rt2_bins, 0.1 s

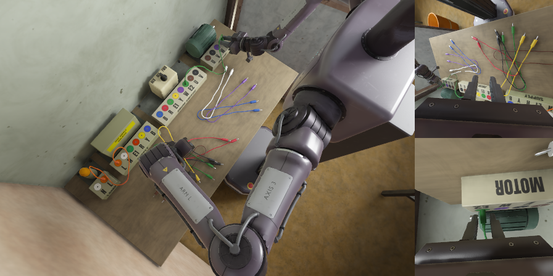R 537 -229 893, 87 0 -50, 0 100 0, 24. L 303 363 1104, -4 -50 -87, 19 85 -50, 24. Base. Camera 173 486 1939, 11 -23 -97, -81 -59 5

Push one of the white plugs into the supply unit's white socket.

0 126 128 130 128 128 128 200 128 127 128 128 127 126 200 128 128 128
